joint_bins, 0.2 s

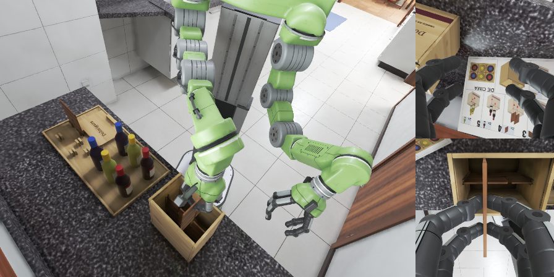R joints -27 75 14 23 120 148 -103, 642 88 323, 0 0 -100, -34 -94 0, 0, tips 19 -6 146, 18 7 146, -18 7 146, -18 -7 146. L joints 27 11 52 70 136 163 -2, 572 327 252, 36 -30 -88, 21 95 -24, 54, tips 18 35 147, 18 -35 147, -18 -35 147, -18 35 147. Torso joints 839. Base. Camera 890 113 874, -63 -11 -77, -34 93 15

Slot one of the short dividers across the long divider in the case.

128 114 128 140 133 122 133 0 128 128 128 128 128 128 128 128 128 128 128 128 128 128 128 128 128 128 128 110 128 128 128 128 128 128 128 128 128 128 128 128 128 128 128 128
